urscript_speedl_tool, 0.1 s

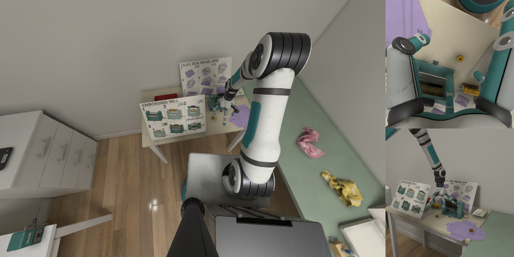R 226 788 532, 1 100 0, -92 1 39, 122, tips 0 -71 147, 113 -37 128, 40 55 147, -40 55 147, -110 -36 132. Base. Camera 921, 0 90 44, 100 0 0

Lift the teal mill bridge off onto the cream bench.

speedl(in_tool([-0.041, 0.015, -0.028, 0.00, 0.01, 0.35]), a=5)
rq_move(85)
set_thumb([0.000, 0.025, 0.000])
set_index([0.000, 0.000, 0.000])
set_middle([-0.021, -0.028, 0.000])
set_ring([0.023, -0.027, 0.000])
set_little([0.000, 0.000, 0.000])
set_base([0.000, 0.000, 0.00])
